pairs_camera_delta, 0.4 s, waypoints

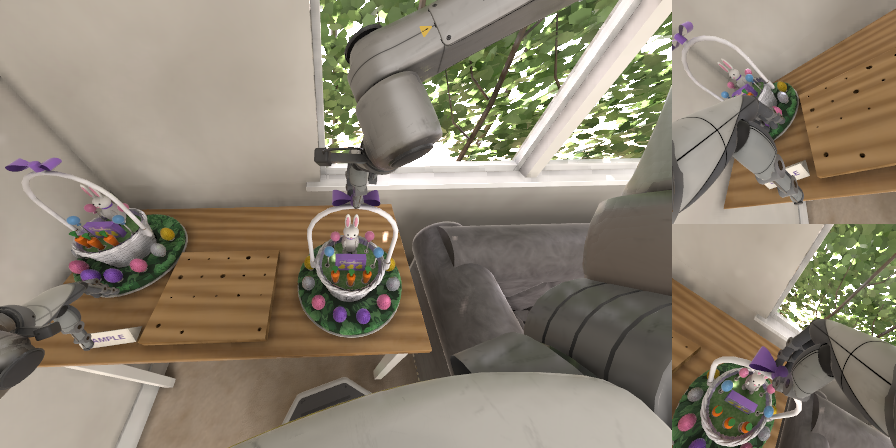R 42 -57 480, -4 65 76, -3 -76 65, 12, tips 16 35 134, 26 63 135, 7 64 135, -11 47 60. L -543 212 525, 0 66 75, 30 72 -63, 104, tips 9 10 133, 25 -112 135, 6 -113 135, -11 -113 131. Base. Head -17 49. Camera 720, 0 -66 -75

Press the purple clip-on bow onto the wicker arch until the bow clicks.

R: position x=+0 y=+2 z=+1 rotation rx=-0.1 ry=+0.0 rz=+0.0 grip=+5 thumb thumb_x=+0 thumb_y=-3 thumb_z=+0 index index_x=+0 index_y=+2 index_z=+0 middle middle_x=+0 middle_y=+2 middle_z=+0 ring ring_x=+0 ring_y=-1 ring_z=+0 | L: position x=+1 y=-1 z=+0 rotation rx=-0.2 ry=+0.2 rz=+0.0 | base forward=+0 left=+0 turn_left=+0.0 | head pan=+0.2 tilt=+0.0
